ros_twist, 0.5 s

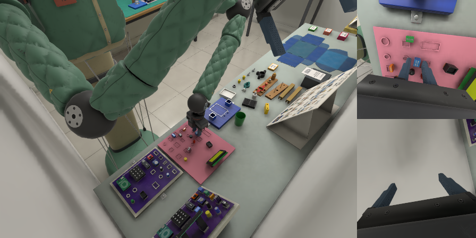R 863 150 1492, 78 -27 -57, -58 4 -81, 110. L 529 232 818, 0 0 -100, 100 -4 0, 28. Camera 982 -190 1649, -53 37 -76, 63 78 -6

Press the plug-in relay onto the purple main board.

right_twist: {linear: {x: 0.000, y: 0.000, z: 0.000}, angular: {x: 0.00, y: 0.00, z: 0.00}}
right_gripper: {position: 0.110}
left_twist: {linear: {x: 0.000, y: 0.001, z: -0.011}, angular: {x: 0.00, y: 0.00, z: 0.00}}
left_gripper: {position: 0.000}
